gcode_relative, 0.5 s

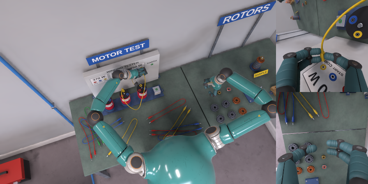R 398 -376 194, 9 20 -98, 100 0 9, 22, tips 0 -20 129, 12 19 131, -12 19 131. L 637 -4 242, 18 -76 -62, 12 64 -76, 5, tips 0 13 130, 12 -10 130, -12 -8 131. Base. Camera -92 202 1548, 42 -9 -90, -30 -95 -5

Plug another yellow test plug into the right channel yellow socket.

T1 G91 G1 X0.0 Y0.0 Z0.0 A0.0 B0.0 C0.0 S22.2
T2 G91 G1 X13.8 Y0.5 Z1.8 A0.0 B0.0 C-1.0 S0.0
